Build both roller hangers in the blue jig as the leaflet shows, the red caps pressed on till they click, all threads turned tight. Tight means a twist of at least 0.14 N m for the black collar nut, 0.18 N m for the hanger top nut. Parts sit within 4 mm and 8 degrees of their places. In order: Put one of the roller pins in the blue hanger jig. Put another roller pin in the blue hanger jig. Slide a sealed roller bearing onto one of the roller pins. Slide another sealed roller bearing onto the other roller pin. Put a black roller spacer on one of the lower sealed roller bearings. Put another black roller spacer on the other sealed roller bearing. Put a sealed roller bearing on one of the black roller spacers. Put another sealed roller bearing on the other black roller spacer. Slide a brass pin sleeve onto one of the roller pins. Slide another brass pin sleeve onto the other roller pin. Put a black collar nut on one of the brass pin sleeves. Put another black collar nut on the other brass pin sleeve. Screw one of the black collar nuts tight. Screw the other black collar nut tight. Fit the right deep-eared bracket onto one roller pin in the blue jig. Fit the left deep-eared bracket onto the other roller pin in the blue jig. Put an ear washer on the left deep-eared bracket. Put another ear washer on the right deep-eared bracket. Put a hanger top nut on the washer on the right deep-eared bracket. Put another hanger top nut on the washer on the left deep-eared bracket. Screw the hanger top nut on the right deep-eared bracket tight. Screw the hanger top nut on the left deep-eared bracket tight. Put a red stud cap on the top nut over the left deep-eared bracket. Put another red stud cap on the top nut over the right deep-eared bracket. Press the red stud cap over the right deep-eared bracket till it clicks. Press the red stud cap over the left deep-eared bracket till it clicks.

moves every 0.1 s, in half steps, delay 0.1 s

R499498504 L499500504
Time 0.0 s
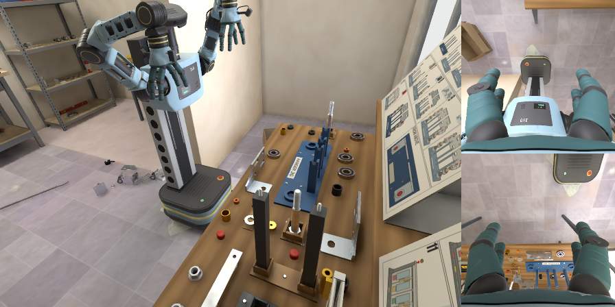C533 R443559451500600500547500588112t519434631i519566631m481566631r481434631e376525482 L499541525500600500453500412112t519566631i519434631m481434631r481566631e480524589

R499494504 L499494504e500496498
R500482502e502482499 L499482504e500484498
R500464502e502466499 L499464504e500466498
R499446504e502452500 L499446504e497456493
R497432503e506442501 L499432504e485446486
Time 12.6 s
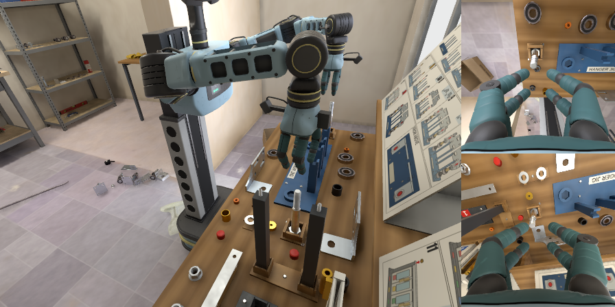C533 R529577358499600500561500580029t519478631i519523631m481523631r481477631e459532387 L587582476499600500454500411027t519521631i519479630m481479630r481521630e563537549

R508522467 L500504502
R506520473 Li500499500m500499500r500501500
R503518478 L500504502
R502516482
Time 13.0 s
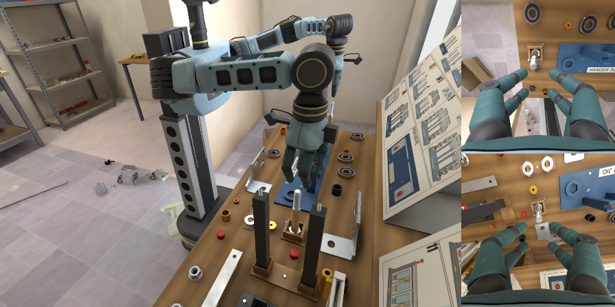C533 R531581352500600500561500580032t519476631i519524631m481524631r481476631e463534387 L587583476500600500454500411031t519524631i519476631m481476631r481524631e564537549

R501512488
R502510492 L497502503
R500506498
hold
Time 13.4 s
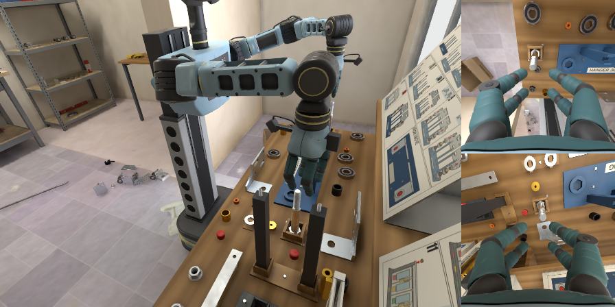C533 R531584349500600500561500580032t519476631i519524631m481524631r481476631e464535387 L587584476500600500454500411032t519524631i519476631m481476631r481524631e564537548

hold
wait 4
R500514508 L500512508499500498500
R501530513500500498500 L499528512
R503548515 L498548518
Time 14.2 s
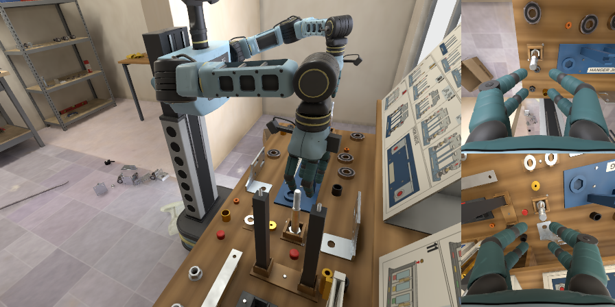C533 R531584349500600500561500580032t519476631i519524631m481524631r481476631e464535387 L587584476500600500454500411032t519524631i519476631m481476631r481524631e564537549

R503556515 L498558518
R501560513 L499562514
R500556508 L500560508
R499546506 L499548504
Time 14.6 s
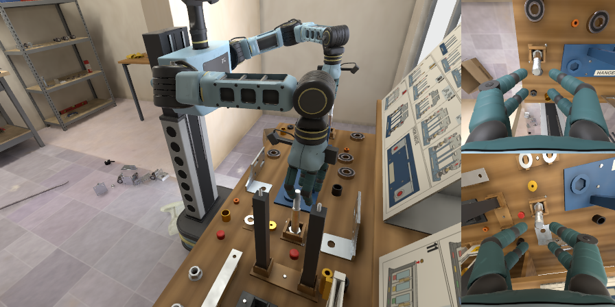C533 R532592351500600500561500580032t519476631i519524631m481524631r481476631e463538385 L587591478501600500454500411032t519524631i519476631m481476631r481524631e565541552

R497534503 L500536502
R497518503500500500500 L497520503
R497508503
hold
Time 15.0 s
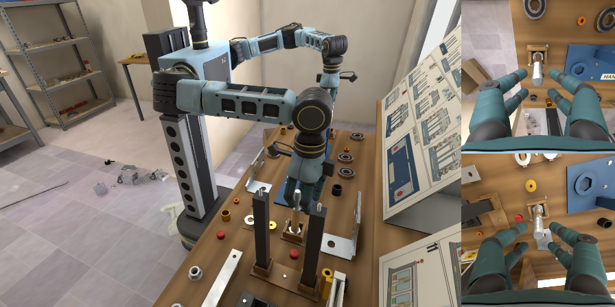C533 R532600351500600500561500580032t519476631i519524631m481524631r481476631e462541385 L587600479500600500454500411032t519524631i519476631m481476631r481524631e565544553

hold
R500498502
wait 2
Rt500512500i500488500m500488500r500512500 Lt500488500i500512500m500512500r500488500
hold
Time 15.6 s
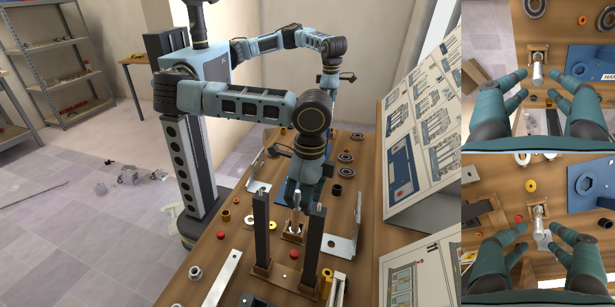C533 R532600351500600500561500579032t519476631i519524631m481524631r481476631e463541385 L587600479500600500454500411032t519524631i519476631m481476631r481524631e565544553

Rt500506500i500493500m500493500r500507500 Lt500496499i500504499m500504499r500496499
Rt500508497i500487495m500487495r500513495 Lt500491497i500514495m500514495r500486495
Rt500515493i500476489m500477489r500523489 Lt500484492i500524488m500523488r500477488
Rt500520490i500471484m500473485r500527485 Lt500477488i500534480m500533480r500467480
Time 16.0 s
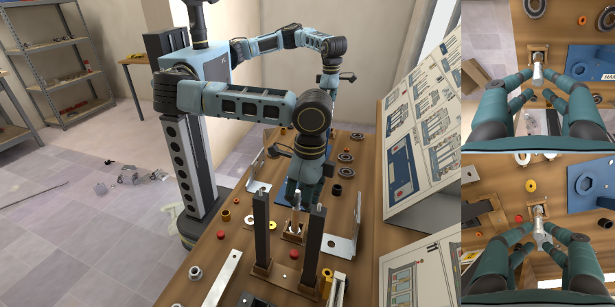C533 R532600351500600500561500579012t519486631i519515631m481513631r481487631e463541385 L587600479500600500454500411013t519514631i519485631m481486630r481514630e565544553

R497486503t500518491i500473485m500481489r500519489 L500492502t500476486i500536476m500527481r500473481
R497466503i500474486 L500482502t500478488i500535478m500525483r500475483
R497442512500486500500t500517492m500483490r500517490e506476508 L498466501t500479489i500534479m500524484r500476484
R498422526500460500500e502468509 L496450501t500484493i500527485m500518490r500482490
